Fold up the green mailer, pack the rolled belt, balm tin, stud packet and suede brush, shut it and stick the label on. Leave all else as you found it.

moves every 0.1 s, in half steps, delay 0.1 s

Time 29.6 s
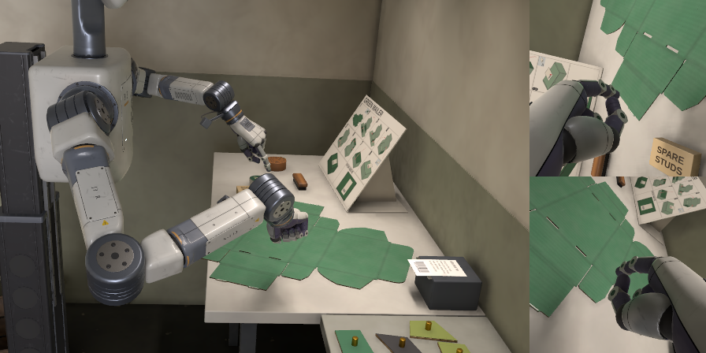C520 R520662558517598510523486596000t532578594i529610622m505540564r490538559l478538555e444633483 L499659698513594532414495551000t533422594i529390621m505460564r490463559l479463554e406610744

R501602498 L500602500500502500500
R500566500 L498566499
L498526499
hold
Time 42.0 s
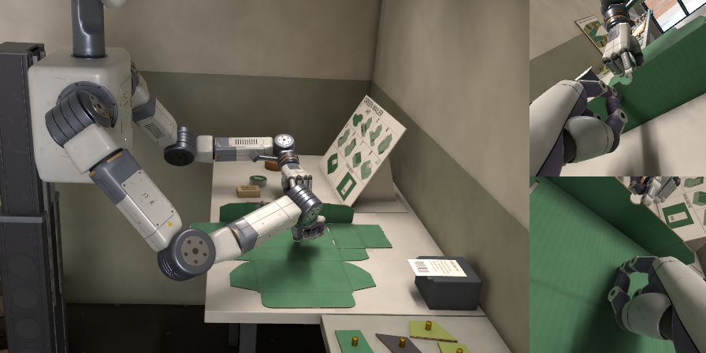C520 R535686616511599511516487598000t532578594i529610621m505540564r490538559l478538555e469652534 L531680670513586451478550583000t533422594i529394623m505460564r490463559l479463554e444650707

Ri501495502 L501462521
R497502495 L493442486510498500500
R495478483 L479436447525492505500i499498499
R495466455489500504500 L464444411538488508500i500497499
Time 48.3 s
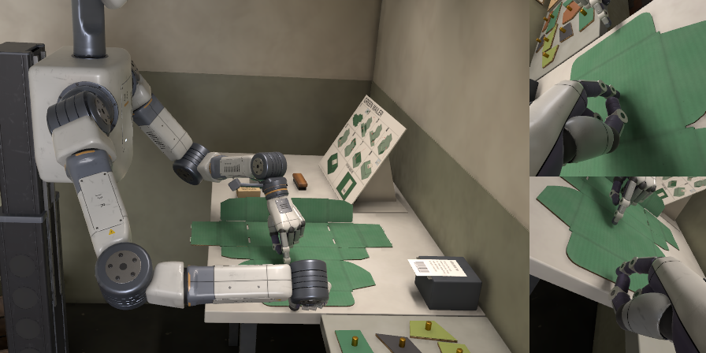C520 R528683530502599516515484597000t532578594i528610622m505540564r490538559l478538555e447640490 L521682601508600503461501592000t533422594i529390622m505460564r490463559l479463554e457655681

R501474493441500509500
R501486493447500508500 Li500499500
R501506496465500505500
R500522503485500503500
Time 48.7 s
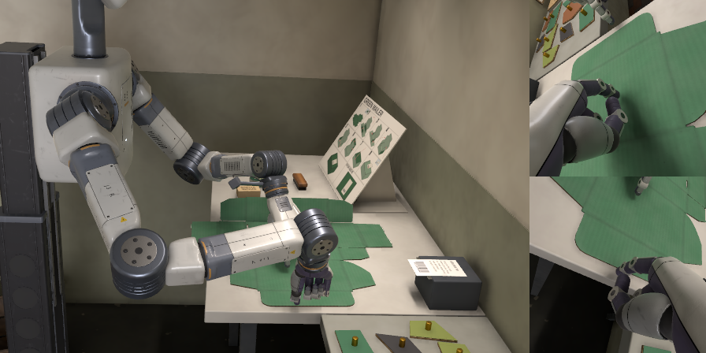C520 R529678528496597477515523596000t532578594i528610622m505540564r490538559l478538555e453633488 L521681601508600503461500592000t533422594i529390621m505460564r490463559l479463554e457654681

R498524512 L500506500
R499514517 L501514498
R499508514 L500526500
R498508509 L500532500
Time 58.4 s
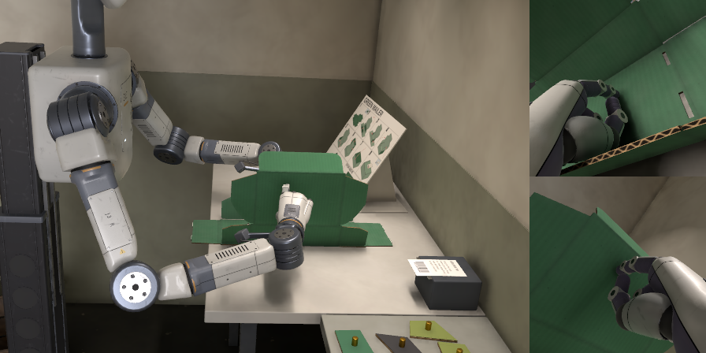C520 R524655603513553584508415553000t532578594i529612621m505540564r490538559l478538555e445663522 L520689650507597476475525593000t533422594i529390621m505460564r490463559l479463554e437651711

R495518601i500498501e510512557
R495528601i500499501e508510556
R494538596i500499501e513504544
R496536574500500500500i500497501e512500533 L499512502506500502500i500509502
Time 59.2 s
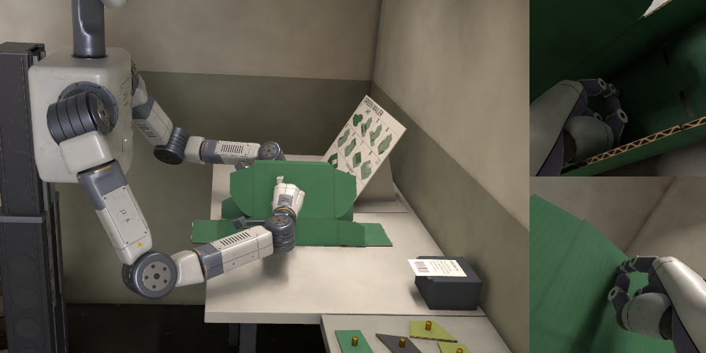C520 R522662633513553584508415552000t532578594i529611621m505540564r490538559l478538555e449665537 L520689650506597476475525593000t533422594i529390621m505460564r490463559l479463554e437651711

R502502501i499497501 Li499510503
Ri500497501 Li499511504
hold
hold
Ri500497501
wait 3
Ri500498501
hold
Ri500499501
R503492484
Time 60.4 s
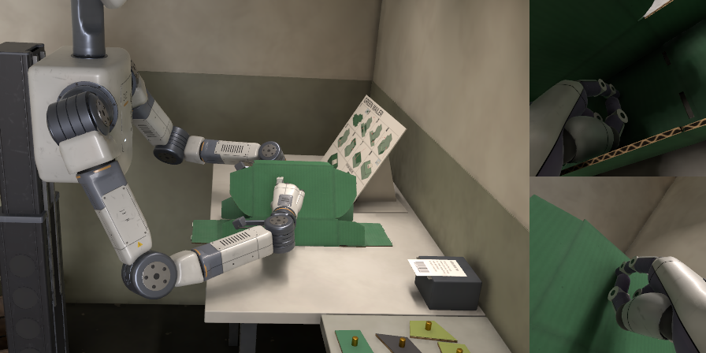C520 R522662633513553584508415552000t532578594i529609622m505540564r490538559l478538555e449665537 L520689650507597476475525593000t533422594i529390621m505460564r490463559l479463554e437651711

R504478454e493498474
R507468428 Li498511504
R507470415i499500500
R510476412
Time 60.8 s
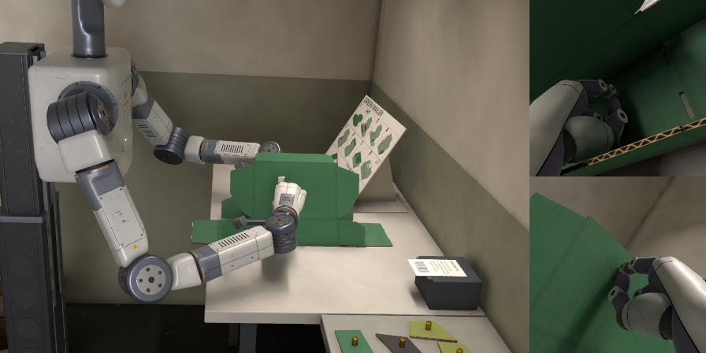C520 R522658623513553584508415553000t532578594i529609622m505540564r490538559l478538555e448665532 L520689650507597476475525593000t533422594i529390621m505460564r490463559l479463554e437651711

R509486410i500501500
R508494411 Li499510503
R508502411i501501499
R508510411i501501499
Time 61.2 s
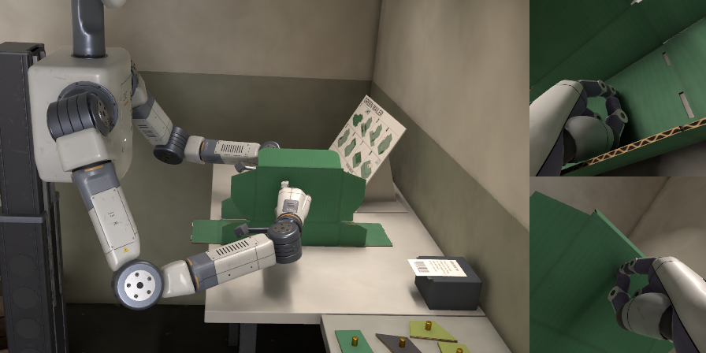C520 R524655605513553584508415553000t532578594i528609622m505540564r490538559l478538555e446663522 L520689650507597476475525593000t533422594i529390622m505460564r490463559l479463554e437651711

R508518411
R508528414e489488463
R509538420
R508534437499500502500
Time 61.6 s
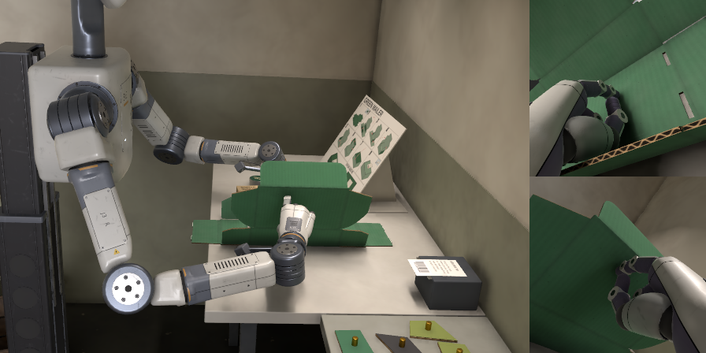C520 R525659587513553584508415553000t532578594i529610621m505540564r490538559l478538555e443661515 L520689650507597476475525593000t533422594i529390622m505460564r490463559l479463554e437651711

R504520467 Li499510502
L499512502
hold
Li499511503
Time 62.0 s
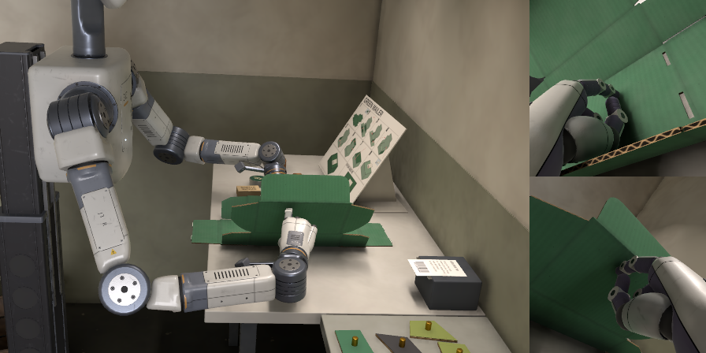C520 R525662581513553584508415553000t532578594i529610621m505540564r490538559l478538555e442660512 L520689650506597476475525594000t533422594i529390621m505460564r490463559l479463554e437651711

hold
Li499512504
R503500503
hold
Li499511504
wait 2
R502508473497502500500 L502488501i499510503
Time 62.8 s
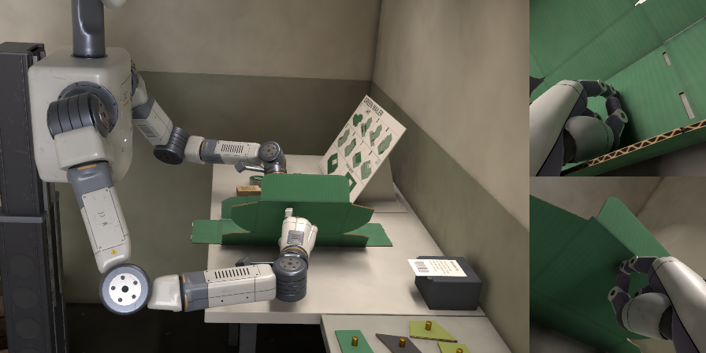C520 R526662581513554583508416553000t532578594i529610621m505540564r490538559l478538555e442660512 L520689650507597476475525593000t533422594i529390622m505460564r490463559l479463554e437651711

R501512442492504501500 L507464504504502501500
R497506412478508505500 L524436515500508500500
R490494399464510506500 L538422529496514499500i501496499
R486486391455514507500e469436399 L544418551491518498500i501491497
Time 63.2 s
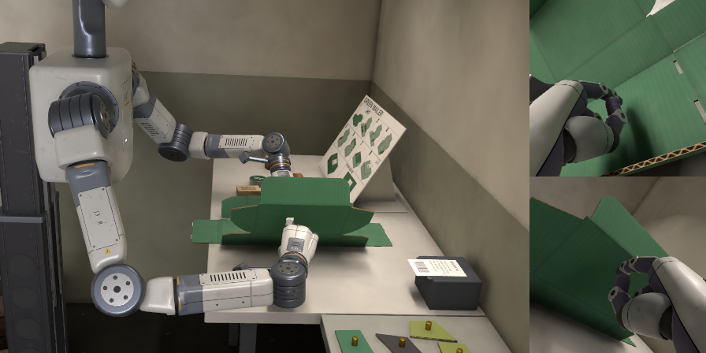C520 R525664568514562577512422561000t532578594i529610621m505540564r490538559l478538555e440657506 L523680652506597476478525594000t533422594i528400624m505460564r490463559l479463554e440649712

R486484391454514509500e470426401 L539422566488520498500i501491497
R488486392454514509500e471422412 L537424572488520498500
R488486392455514507500e474422424 L535432568490516500500
R489488390455514507500e474418430 L524454543494510501500
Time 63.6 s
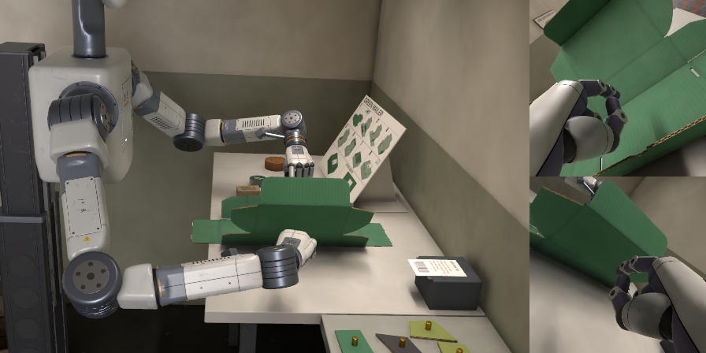C520 R523662545517584552522445581000t532578594i529610621m505540564r490538559l478538555e434644487 L530664665503595468491532594000t533422594i529391621m505460564r490463559l479463554e450641713

R488488392454514509500e478416438
R488488392454514509500 L500500500
R489488400457514509500
R493492435472510506500
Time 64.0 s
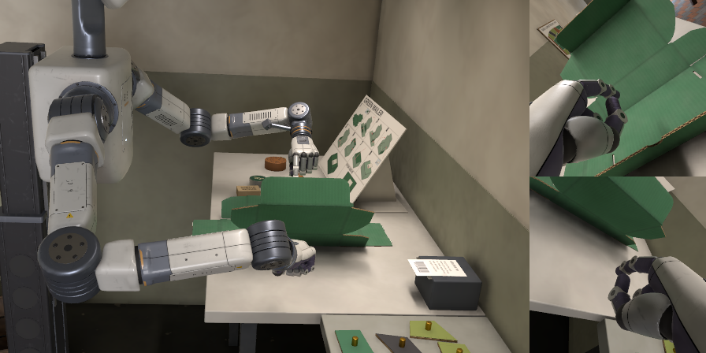C520 R520660522515596522533474591000t532578594i529610621m505540564r490538559l478538554e429627475 L532660668502594466494534594000t533422594i529391621m505460564r490463559l479463554e455637713

hold
hold
hold
Lt500502503i499500500m500500501
Lt498515515i497501501m500501512r500502504l500500501
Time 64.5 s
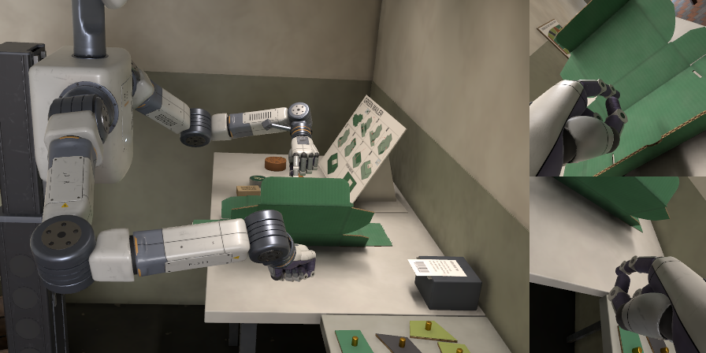C520 R520659516514598513537483591000t532578594i529610621m505540564r490538559l478538555e428621471 L532661668502594466493534594000t533422594i529391621m505460564r490463559l479463554e455637713

Lt493544531i495503503m500490541r499501528l502505511
Lt488571529i494504503m499459557r497474557l499494540
Lt487568516i495504502m499436547r497444558l495460553
Lt488550501m499443522r498431535l492431536
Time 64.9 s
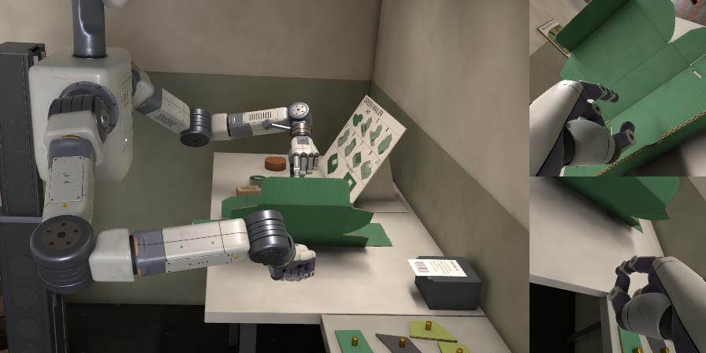C520 R520659516514598513537483591000t532578594i529610621m505540564r490538559l478538555e428621471 L532661668502594466493534594021t528459623i524392623m505453603r490465587l479468568e455637713

Lt492528495i499500500r500457509l495439510
Lm500488500r500482499
Lm500496500r500491498l500489495
Lm500498500
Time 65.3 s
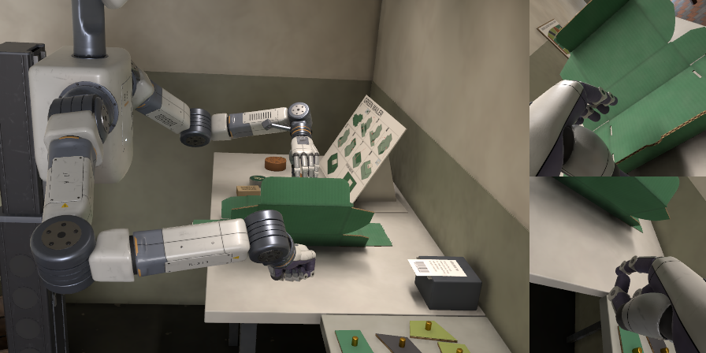C520 R520659516514598513537483591000t532578594i529610621m505540564r490538559l478538555e428621471 L532661668502594466494534594096t516510623i521394624m504396625r488401623l472400605e455637713

Lt500501500
hold
hold
L501514496t500489502i500505502m500505500r500505500l500503502
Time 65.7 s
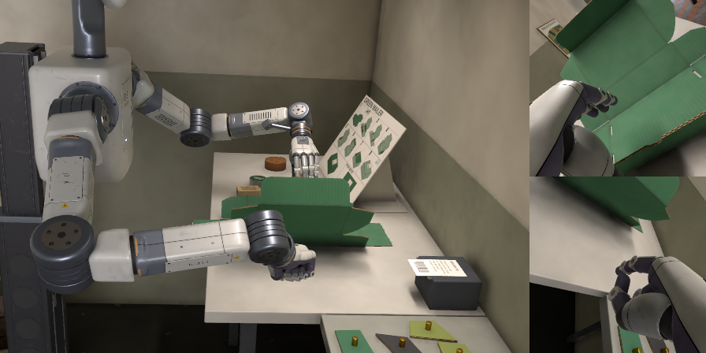C520 R520659516514598513537483591000t532578594i529610621m505540564r490538559l478538555e428621471 L532661668502594466493534594096t515513623i521394624m504394625r488394622l472396602e455637713

L500528490t500490502
L500538487t500491501m500505500r500505500l500503502
L501536486t500495500i500505500m500505500r500505500l500504502
L501536486t500496500m500505500r500505500
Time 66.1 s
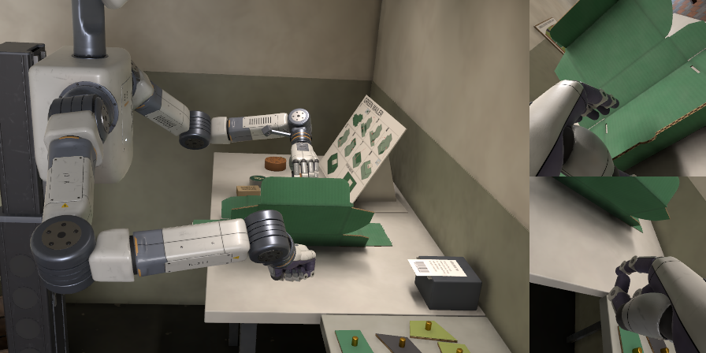C520 R520659516514598513537483591000t532578594i529610621m505540564r490538559l478538555e428621471 L533666667502594466494534594088t515502625i521399626m504399625r488399621l472399604e454638712

L502536488t500496500i500504500m500505500r500505500l500504502
L500536487t500496500i500504500m500505500r500505500l500505502
L500534487t500495500i500505500m500505500r500505500l500505502
L501522493t500495500m500505500r500505500
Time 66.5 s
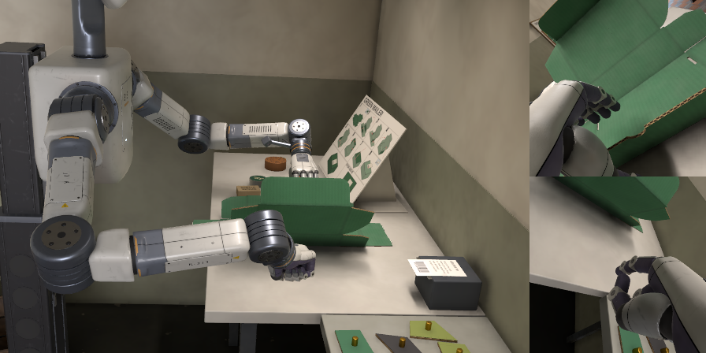C520 R520659516514598513537483591000t532578594i529610621m505540564r490538559l478538555e428621471 L533673664502594466494534594077t515497625i521405626m504405625r488405621l473406607e454641709

Lt500496500i500504500m500505500r500505500l500507502
L500500500t500496500i500504500m500505500r500505500l500508501
Lt500496500i500504500m500505500r500505500
Lt500496500i500504500m500505500r500505500l500504500
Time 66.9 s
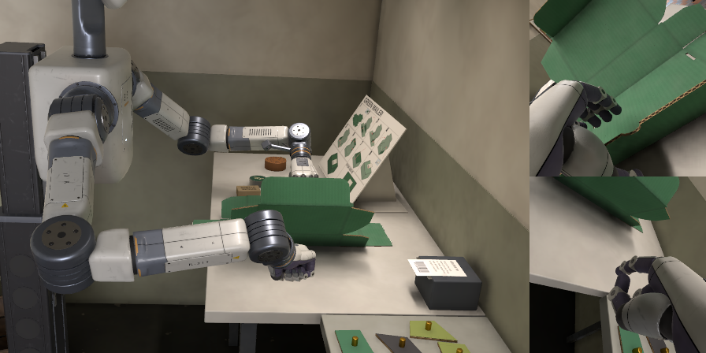C520 R520659516514598513537483591000t532578594i529610621m505540564r490538559l478538554e428621471 L533675663502594466493534594066t515492625i521410626m504412625r488412621l473415609e454642708

Lt500496500i500504500m500505500r500505500l500504500
Lt500496500i500504500m500505500r500505500l500505500
Lt500496500i500504500m500505500r500505500
Lt500496500i500504500m500505500r500505500l500504500
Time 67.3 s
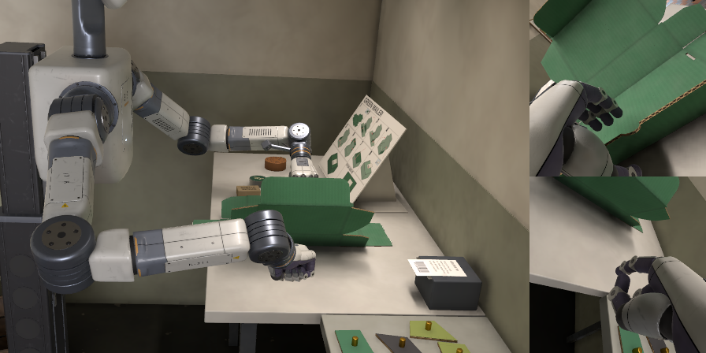C520 R520659516514598513537483591000t532578594i529610621m505540564r490538559l478538555e428621471 L533675663502594466493534594056t515488625i521415626m504418625r488418621l473420609e454642708

Lt500496500i500504500m500505500r500505500l500504500
Lt500496500i500505500m500505500r500505500l500504500
Lt500496500i500505500m500505500r500505500l500504500
Lt500496500i500505500m500505500r500505500l500505500
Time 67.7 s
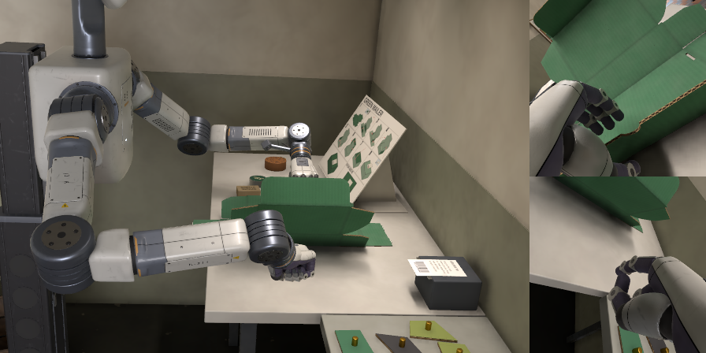C520 R520659516514598513537483591000t532578594i529610621m505540564r490538559l478538555e428621471 L533675663502594466493534594046t515483625i521420626m504424625r488424621l472425609e454642708

Lt500496500i500505500m500505500r500505500l500505500
Lt500496500i500506500m500505500r500505500l500505500
Lt500496500i500506500m500505500r500505500l500505500
Lt500495500i500506500m500505500r500505500l500505500
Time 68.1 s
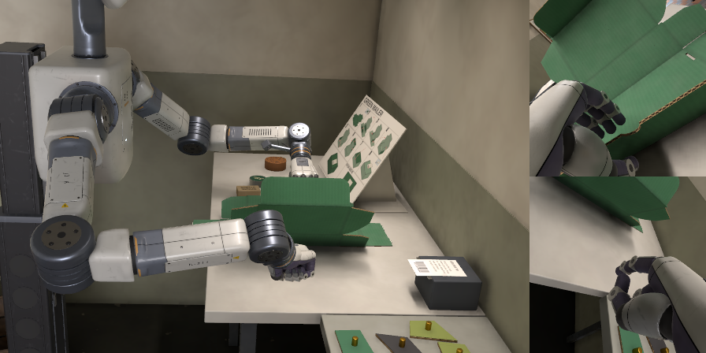C520 R520659516514598513537483591000t532578594i529610621m505540564r490538559l478538555e428621471 L533675663502594466493534594035t515479625i521427626m504430625r488430621l472431609e454642708

Lt500495500i500506500m499505500r500505500l500505500
Lt500495500i500506500m499505500r500505500l500505500
Lt500495500i500506500m500505500r500505500l500505500
Lt500495500i500506500m500505500r500505500l500505500
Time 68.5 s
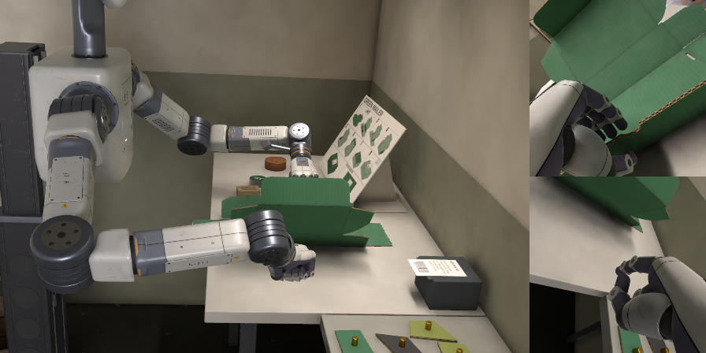C520 R520659516514598513537483591000t532578594i529610621m505540564r490538559l478538555e428621471 L533675663502594466493534594023t515473625i521434626m504436625r488436622l472437609e454642708

Lt500495500i500506500m500505500r500505500l500506500
Lt499495500i500506500m500505500r500505500l500506500
Lt499495500i500506500m500505500r500505500l501506500
Lt500495500i500506500m500505500r500505500
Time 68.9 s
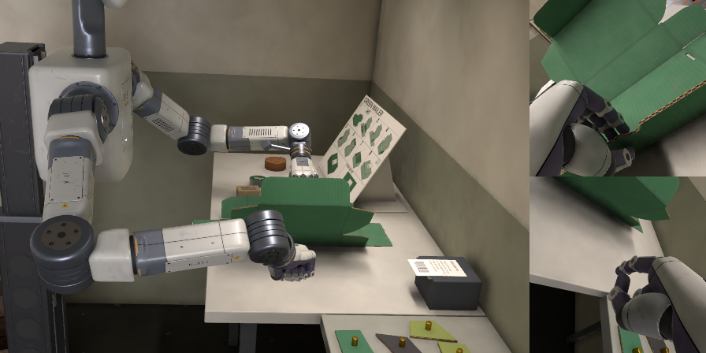C520 R520659516514598513537483591000t532578594i529610621m505540564r490538559l478538555e428621471 L533675663502594466493534594011t515467625i521441626m504442625r488442622l472444609e454642708

Lt500494500i500507500m500505500r500505500
Lt500494500m500505500r500505500l500501500
Lt500494500i500504499m500504500
Lt500495498i500504498m500501499r500506500l500504500
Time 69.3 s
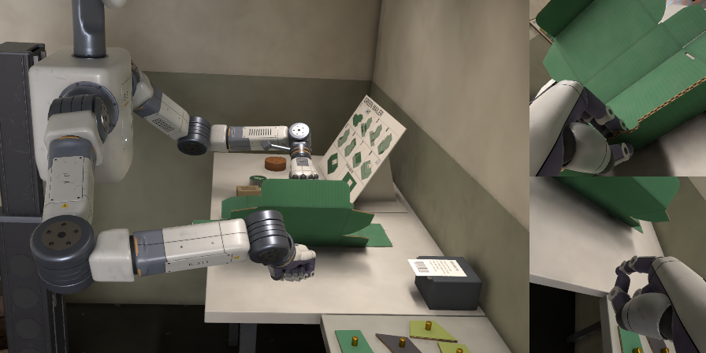C520 R520659516514598513537483591000t532578594i529610621m505540564r490538559l478538555e428621471 L533675663502594466493534594001t515463625i521447626m504447626r488448622l473447609e454642708

Lt501488495i499507497m500502498r500502499
Lt502482492i499509496m501504497r500503499
Lt502480492i499509497r500503498
Lt502481493l500502499
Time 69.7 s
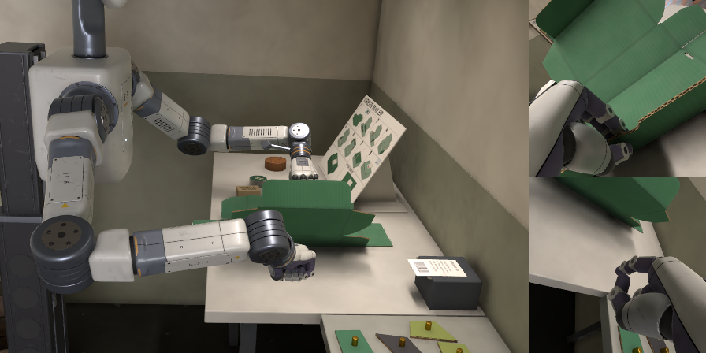C520 R520659516514598513537483591000t532578594i529610621m505540564r490538559l478538555e428621471 L533675663502594466494534594000t515462624i521449625m504448625r487449622l472450610e454642708

hold
L498500496500496500500r501503499
L496500486500492500500i499510496
L491502480500488500500
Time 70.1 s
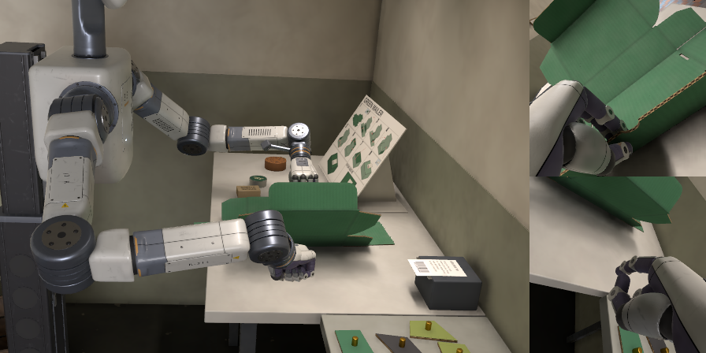C520 R520659516514598513537483591000t532578594i529610621m505540564r490538559l478538555e428621471 L533675663503594467492534594000t515462624i521449626m505449625r487450622l472452609e454642708

L491500477500488500500
L489500473500484500500
L485500467500480500500
L479502459500474500500
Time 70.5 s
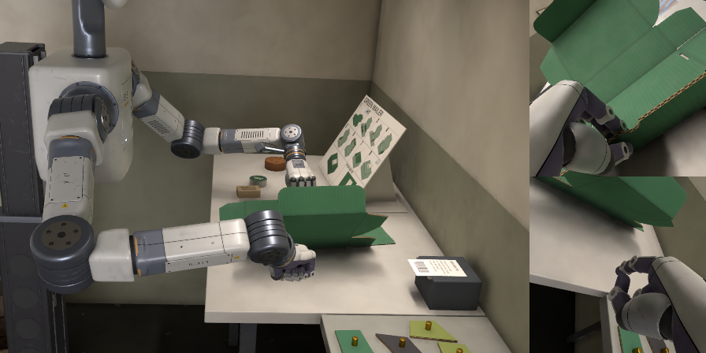C520 R520659516514598513537483591000t532578594i529610621m505540564r490538559l478538555e428621471 L531675658506594467483533593000t515462624i522449626m505449625r488450622l472452609e449645709

L472500449500466500500
L465500438500460500500
L461502434500454500500
L461502434498452499500m500502499
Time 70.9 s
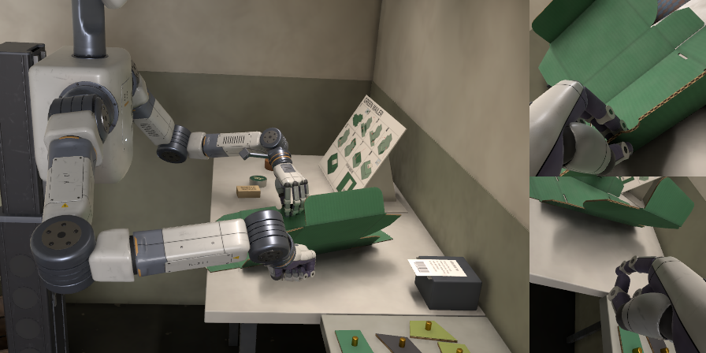C520 R520659516514598513537483591000t532578594i529610621m505540564r490538559l478538555e428621471 L525675647513594470461533586000t515462624i522449626m505449625r488450622l472452609e439650711

L461500437498450499500
L466500441498450499500
L469500446500452500500
L473500454500452500500e448560419
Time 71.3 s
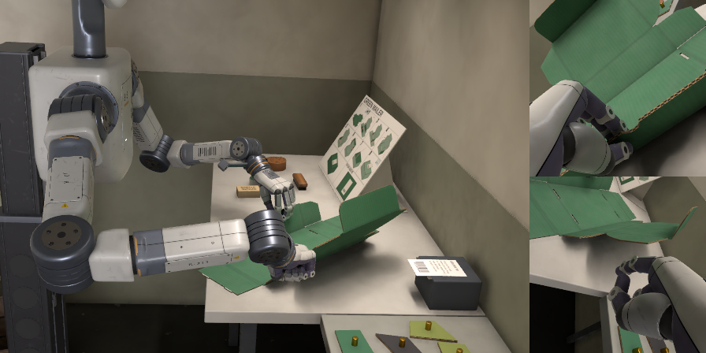C520 R520659516514598513537483591000t532578594i529610621m505540564r490538559l478538555e428621471 L518675635524594476435534568000t515462624i522449626m505449625r488450622l472452609e427657708

L475500461500450500500
L478500467500448500500
L483500470500448500500
L489502476502450501500e462532394
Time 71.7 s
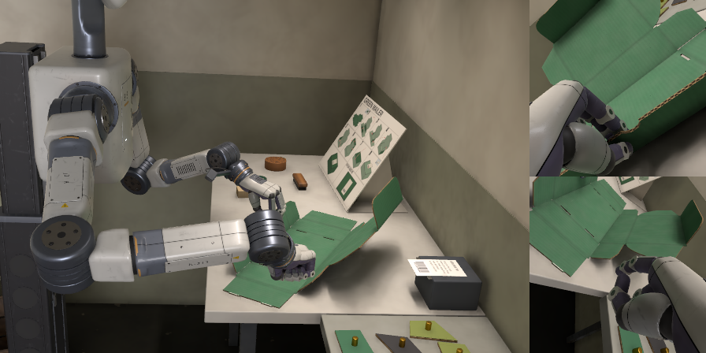C520 R520659516514598513537483591000t532578594i529610621m505540564r490538559l478538555e428621471 L513675627531594484416534542000t515462624i522449626m505449625r488450622l472451609e416668690

L492504478502450501500e480520417
L497502485502460501500i498509496r501503498l501501500e495510447
L499500492e500504474
R500500500 Le502500494
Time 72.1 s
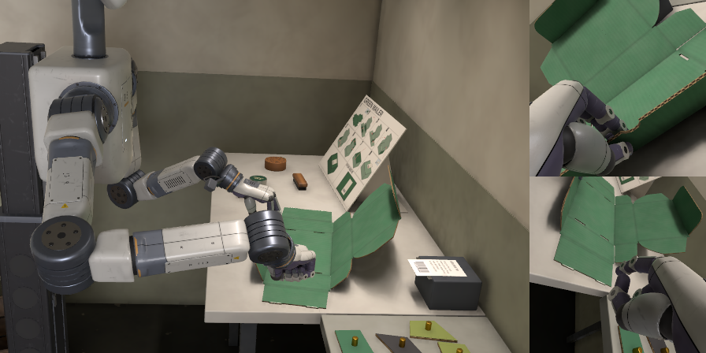C520 R520659516514598513537483591000t532578594i529610621m505540564r490538559l478538555e428621471 L512675624533594494407534515000t515462624i521449626m505449625r488450621l472452609e411673673

Lm500501500r500502499
L500502500500500500500
hold
L500502500500498500500
L501500496500492500500e503502490
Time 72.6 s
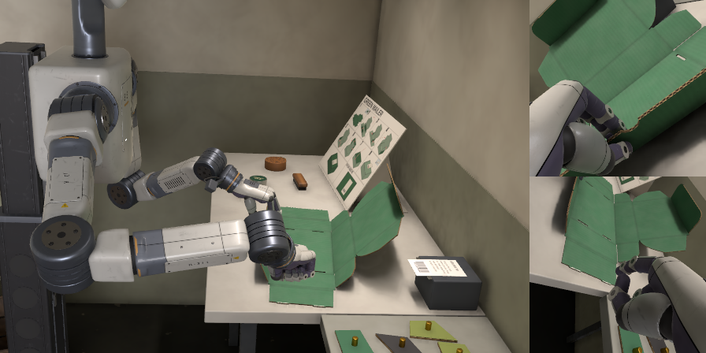C520 R520659516514598513537483591000t532578594i529610621m505540564r490538559l478538555e428621471 L512675624533594495407534515000t515462624i520448626m504448625r488450621l473452609e411673672

L502500491500484500500e505502481
L502500488500482500500e507502475
L502500488500482500500e507502475
L501500493500488500500e505502484
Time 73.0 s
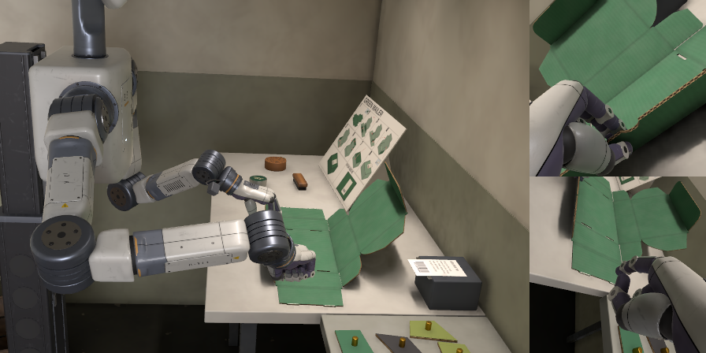C520 R520659516514598513537483591000t532578594i529610621m505540564r490538559l478538555e428621471 L512675622534594498406534506000t515462624i520448626m504448625r488450621l473452609e412673669

hold
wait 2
Lt501491497i500505498r500501499
Lt500501500i500501500m500501500r500501500
Lt500502500i500498500m500498500r500498500l500498500
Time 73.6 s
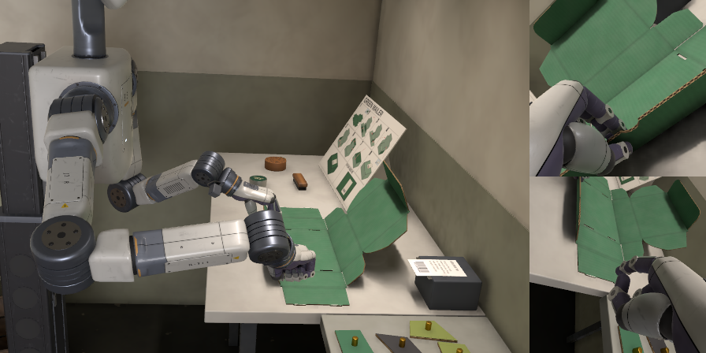C520 R520659516514598513537483591000t532578594i529610621m505540564r490538559l478538555e428621471 L512675621534594499406534502000t515462624i520448626m504448625r487450621l473452609e413674667

Lt500504500i500496500m500495500r500495500l501498500
Lt500509500i500487500m500488500r500487500l499488501
Lt500520500i500474500m500485500r500477501l499474500
Lt500515500i500481500m500486500r500481500l499476500
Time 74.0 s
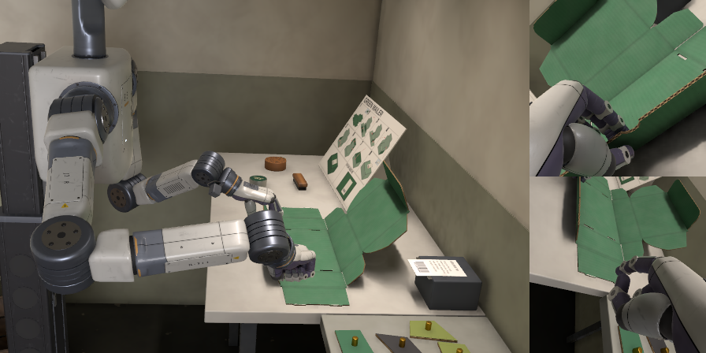C520 R520659516514598513537483591000t532578594i529610621m505540564r490538559l478538555e428621471 L512675621534594499406534502013t515469625i520440626m504441625r487442621l473445610e413674667

Li500490499m500488500r500488500
Lt500501499l501493499
hold
hold
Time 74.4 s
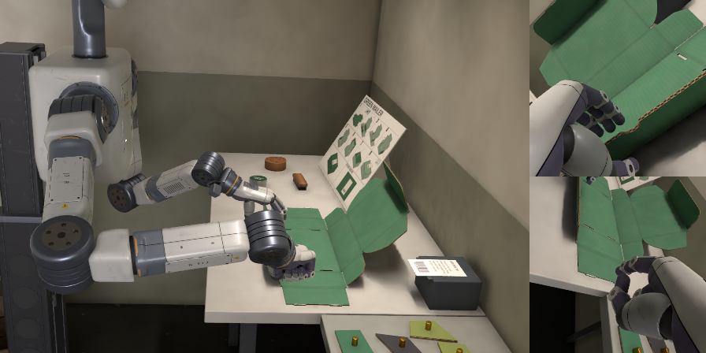C520 R520659516514598513537483591000t532578594i529610621m505540564r490538559l478538555e428621471 L512675621534594499406534502039t515481624i520426625m504427625r487426621l472424609e413674667

hold
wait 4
L496484499e511498509
L487458500e531494528
L478440511e546488551
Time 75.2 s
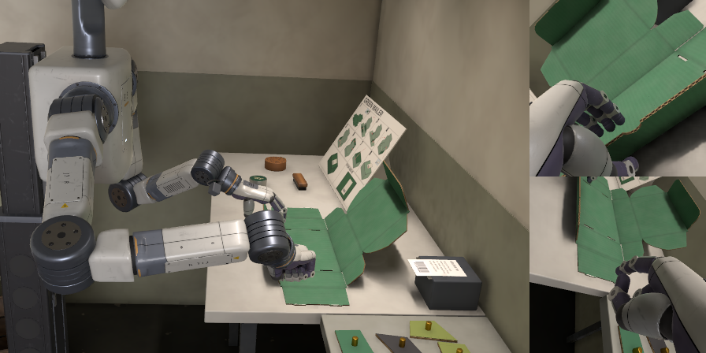C520 R520659516514598513537483591000t532578594i529610621m505540564r490538559l478538555e428621471 L512673621534594499406534502039t515480624i520426625m504426625r487426622l473423609e413673668

L474436528e546484564
L477444553e526484566
L481456580e500484570
L485472575e488486560
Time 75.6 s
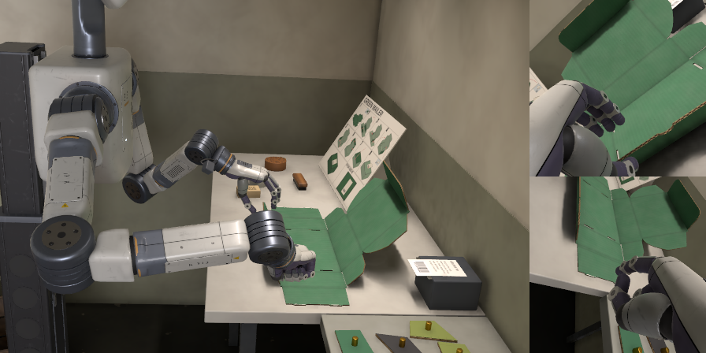C520 R520659516514598513537483591000t532578594i529610621m505540564r490538559l478538555e428621471 L507661629534594499406534502039t515480624i520426625m504426625r487426622l473423609e421671679

L491486542
L498496512
hold
hold
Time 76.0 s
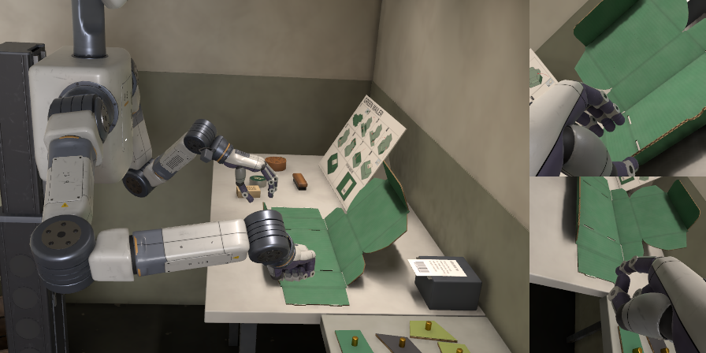C520 R520659516514598513537483591000t532578594i529610621m505540564r490538559l478538555e428621471 L506659636534594499406534502039t515480624i520426625m504426625r487426622l473423609e419669687

Li501499500
Lt515493501i501489501m500495501r500499500
Lt540475494i502468497m499482503r499487502l498497500
Lt552454478i504446483m499447496r498462498l495487498
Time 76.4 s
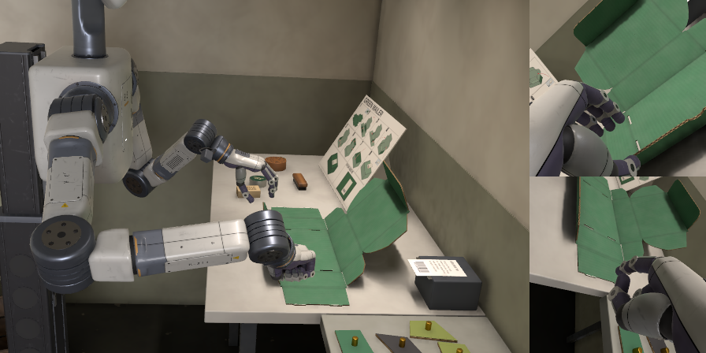C520 R520659516514598513537483591000t532578594i529610621m505540564r490538559l478538555e428621471 L506659637534594499406534502041t523478625i521420626m504423626r487425622l473423609e419669687

Lt538438461i505448477m500431480r496443486l491471490
Lt504436454i504465478m501448480r496446476l490464482
Lt485456468i502483486r497466478l492468479
Lt485478484i500496496m500490491r499490492l497488491
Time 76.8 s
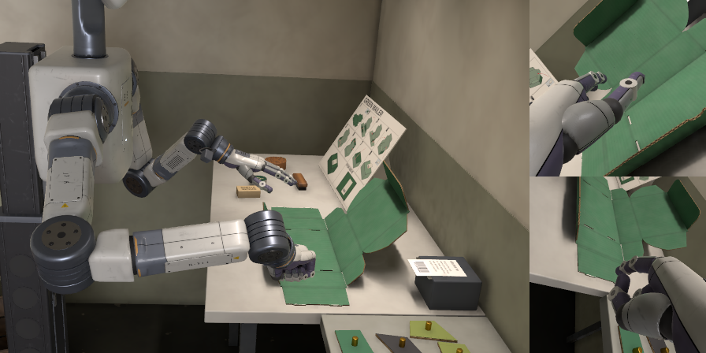C520 R520659516514598513537483591000t532578594i529610621m505540564r490538559l478538555e428621471 L506659636534594499406534502034t569408582i526363603m504355610r483364607l463390597e419669687

Lt493497501i500503503m500503502r500501501l499495496
Lt498509510i502512511m500550519r502526517l501509507
Lt491516516i502523517m501599500r505578512l506542515
Lt481520516i503520514m501598459r507600473l515577494
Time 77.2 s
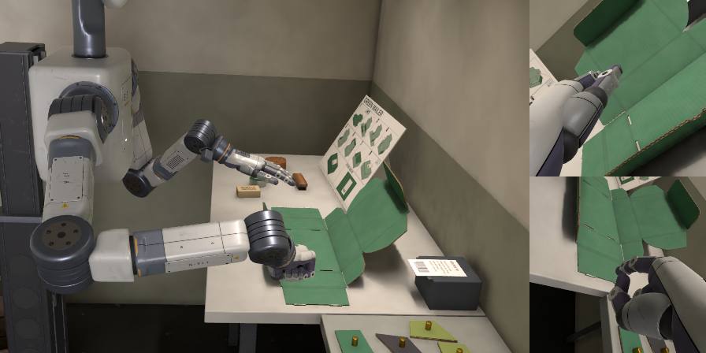C520 R520659516514598513537483591000t532578594i529610621m505540564r490538559l478538555e428621471 L506659636534594499406534502013t555401582i527367607m504379623r484373612l461386593e419669687

Lt479517510m500560442r506574441l515571462
Lt484508503i500510505l516538453
Lt494504500i499507503l508507470
Lt499503501m500500493l500500491
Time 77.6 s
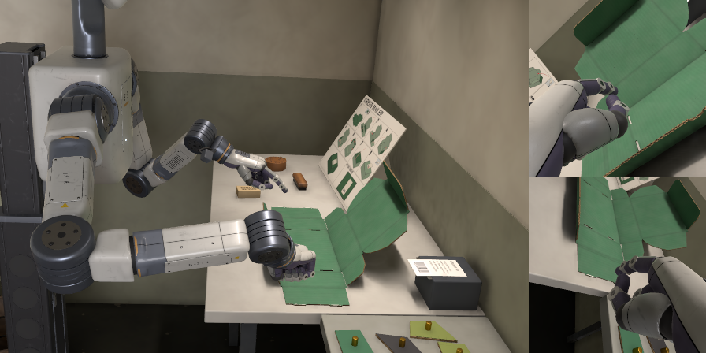C520 R520659516514598513537483591000t532578594i529610621m505540564r490538559l478538555e428621471 L506659636534594499406534502000t533419594i529386620m505461570r490462562l478463562e419669687

R501502508 L502504507i500502501m500499495r500500498l500499495
R509512549497498500500 L507528542500508497500t500502501
R519524593496496502500 L506554585498516493500t500501500
R525528624494494501500 L477562610496524489500t499500500
